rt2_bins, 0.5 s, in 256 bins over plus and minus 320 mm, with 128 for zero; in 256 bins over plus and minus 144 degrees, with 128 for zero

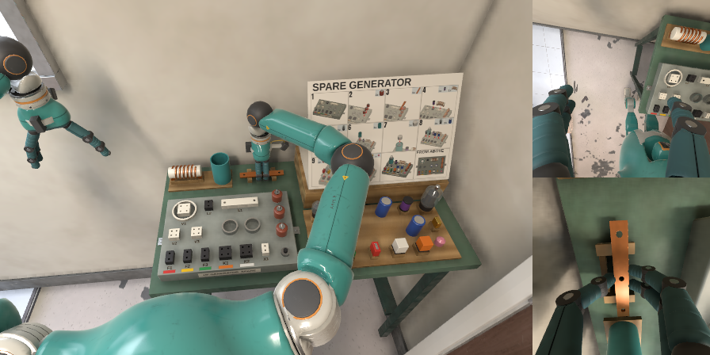R 610 -241 845, 0 0 -100, -100 9 0, 15, tips 0 -16 145, 12 16 146, -12 16 146. L 507 216 1110, 0 0 -100, 0 -100 0, 126, tips 0 75 145, 12 -74 147, -12 -74 147. Base. Camera -87 -134 1621, 65 -11 -75, -18 -98 -1

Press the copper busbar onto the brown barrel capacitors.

0 118 127 144 128 128 138 254 128 132 125 128 124 126 128 124 126 128 128 128 128 128 128 0 128 128 128 128 128 128 128 128 128 128 128 128
